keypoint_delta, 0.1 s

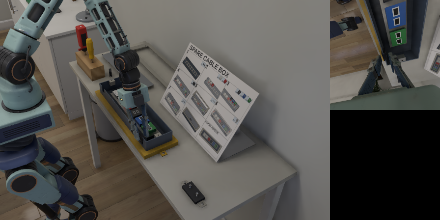R -90 894 952, 15 95 -26, 86 1 52, 26. Base. Camera 974, 0 64 77, 100 0 0

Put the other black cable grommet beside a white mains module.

R497476508498502504498502504 B500500500
